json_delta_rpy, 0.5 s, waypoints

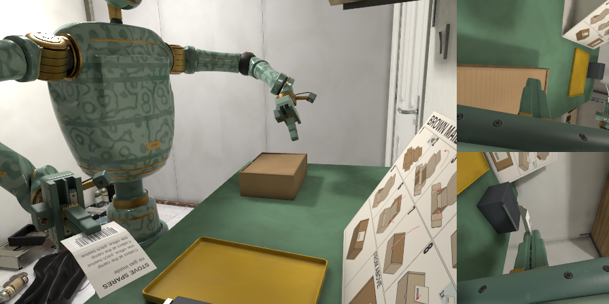R 499 -475 150, 97 -21 -9, 9 -1 100, 0. L 545 210 158, 41 -56 -72, 0 -79 62, 0. Base. Camera 890 -713 349, -52 82 -23, 85 53 -6

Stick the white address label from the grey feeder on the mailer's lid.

{"right": {"position": {"x": -0.3, "y": -0.3, "z": -0.4}, "rotation": {"roll": 0.0, "pitch": -0.1, "yaw": 0.0}}, "left": {"position": {"x": 0.0, "y": -0.3, "z": 0.1}}, "base": {"forward": -19.3, "left": 15.1, "turn_left": 4.2}}
